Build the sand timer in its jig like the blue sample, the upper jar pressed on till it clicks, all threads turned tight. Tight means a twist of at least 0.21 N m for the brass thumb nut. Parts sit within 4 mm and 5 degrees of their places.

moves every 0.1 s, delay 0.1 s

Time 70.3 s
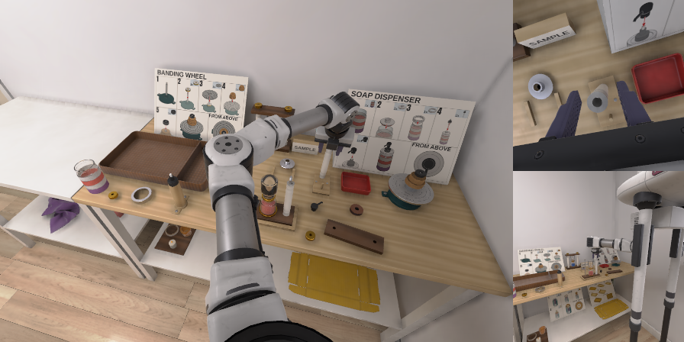C544 R563635416512592536595500470048e486579337 E513544

R500509500
R500503500
hold
hold
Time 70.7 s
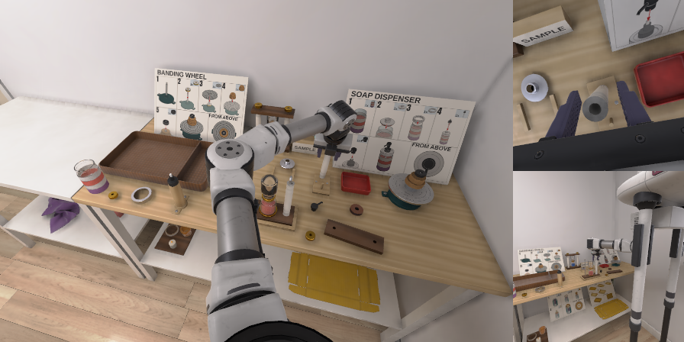C544 R563640416512592537595500470048e486581337 E513544

R500500500500500500460
R500500500500500500460
R500500500500500500460
hold
R500500500500500500460
hold
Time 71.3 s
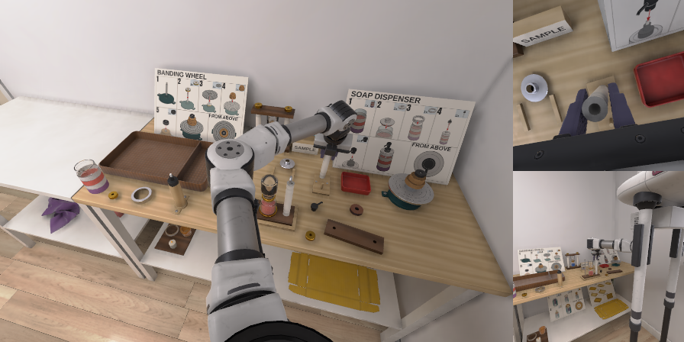C544 R563640416512592537595500470022e486581337 E513544

hold
hold
R500493500
R500482500
R500471500
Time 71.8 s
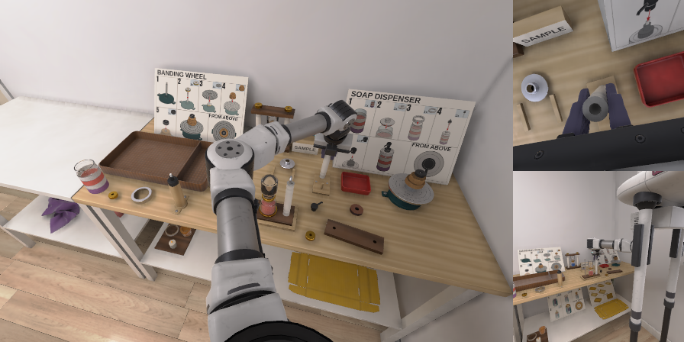C544 R563639416512592537595500470021e486581337 E513544

R500462500
R500455500500499501500
R500446501500497501500
R498441500500497500500
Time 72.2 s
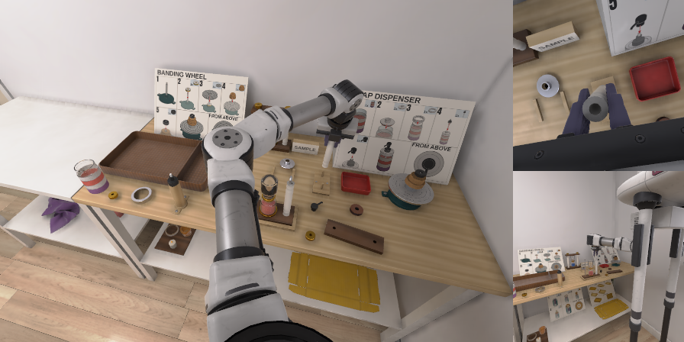C544 R563623416511592537596500470021e487573337 E513544

R495440497500497500500
R485445492500496500500
R473454484500495500500e476478489
R461467476500495500500e461485486
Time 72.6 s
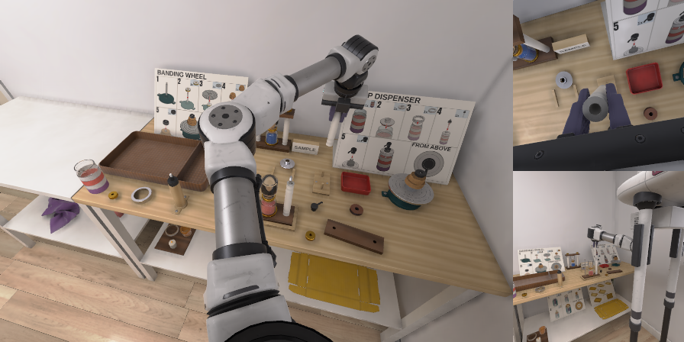C544 R560598414509592538597500475021e486560335 E513544

R453481471500495500500
R449492468499495500500
R448498467499495500500
R447500467499495500500
